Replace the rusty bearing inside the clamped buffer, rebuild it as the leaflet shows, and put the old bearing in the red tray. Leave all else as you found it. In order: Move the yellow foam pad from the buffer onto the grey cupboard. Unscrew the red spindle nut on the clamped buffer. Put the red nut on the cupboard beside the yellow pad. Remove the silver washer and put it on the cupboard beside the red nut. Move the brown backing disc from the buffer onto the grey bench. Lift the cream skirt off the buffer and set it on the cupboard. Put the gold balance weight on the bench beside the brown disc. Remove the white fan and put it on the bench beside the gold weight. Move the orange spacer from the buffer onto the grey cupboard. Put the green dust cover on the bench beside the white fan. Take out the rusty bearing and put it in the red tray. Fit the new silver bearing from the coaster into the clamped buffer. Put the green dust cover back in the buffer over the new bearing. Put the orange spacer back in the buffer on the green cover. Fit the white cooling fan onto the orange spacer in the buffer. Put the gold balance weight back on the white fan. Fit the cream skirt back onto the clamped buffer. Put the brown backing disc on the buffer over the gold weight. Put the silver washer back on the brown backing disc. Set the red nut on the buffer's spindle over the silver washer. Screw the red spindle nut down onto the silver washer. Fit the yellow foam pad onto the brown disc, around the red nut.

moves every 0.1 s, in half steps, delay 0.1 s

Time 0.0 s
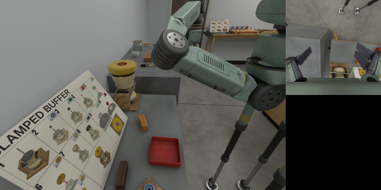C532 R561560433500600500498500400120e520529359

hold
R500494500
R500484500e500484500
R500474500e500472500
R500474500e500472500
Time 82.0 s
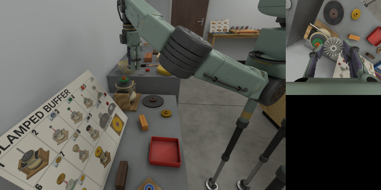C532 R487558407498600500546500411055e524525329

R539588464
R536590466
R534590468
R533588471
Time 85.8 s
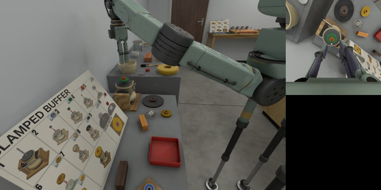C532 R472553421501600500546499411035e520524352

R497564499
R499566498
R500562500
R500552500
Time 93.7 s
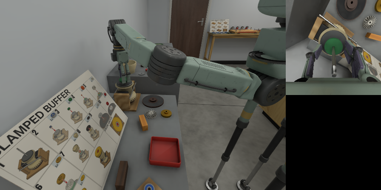C532 R471578422500600500546500411067e516536346

R500500500500500500460
R500500500500500500460
R500500500500500500460
R500500500500500500490
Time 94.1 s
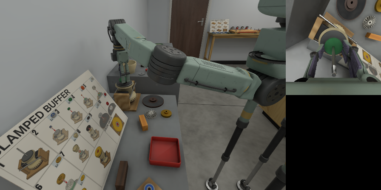C532 R471578422500600499546499411052e516536346

R500500500500500500490
R500500500500500500490
hold
hold
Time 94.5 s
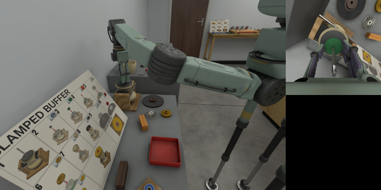C532 R471578422500600499546499411051e516536346

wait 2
R500480500
R500458500
R501444502
R501440502
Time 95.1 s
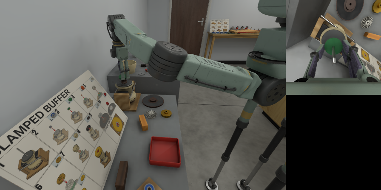C532 R471572422500600500546500411051e516534347

R500438500
R500436500
R500438500
R502440499
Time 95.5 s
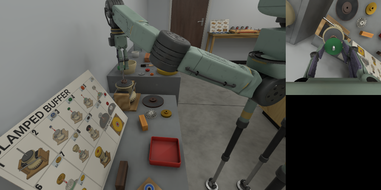C532 R471558422500600500546500411051e518527351

R512454486
R524464470
R539478449
R555490434
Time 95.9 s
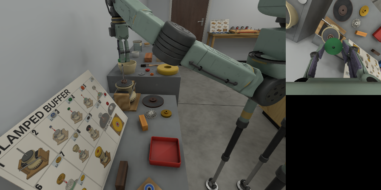C532 R474549417499600500546500411051e521522350

R562510424
R561530427e526508400
R554550432
R550560438
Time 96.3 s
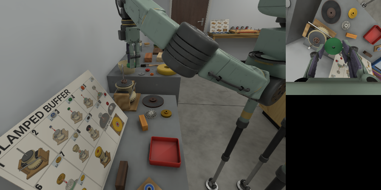C532 R487552402499600500546500411051e526522329

R549568441
R546574444
R543576447
R542578450
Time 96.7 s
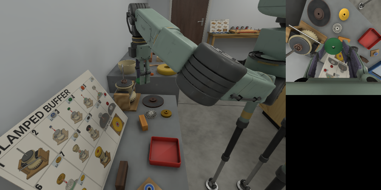C532 R498567389499600500546500411051e531529311

R540582451
R538582452
R537584454
R536582457
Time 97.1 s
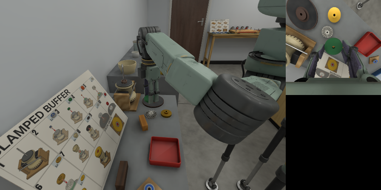C532 R506585379500600500546500411051e537539297

R536584457
R533584460
R526578468
R517570478
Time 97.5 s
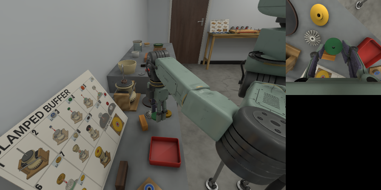C532 R514604370500600500546500411051e545550287

R509550490
R503534497500500500515
R500516500
hold
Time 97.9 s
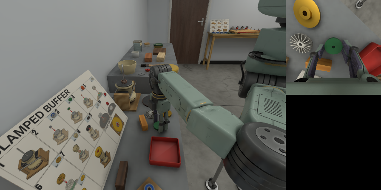C532 R515614368500600500546500411056e549556284

hold
hold
hold
R500488500
R498474501500500500478
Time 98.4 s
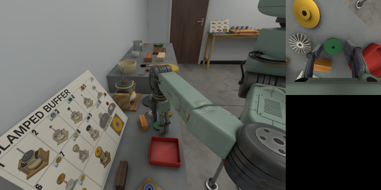C532 R515614368500600500546500411067e549556284

R491450510
R482428520
R476420530
R469416539
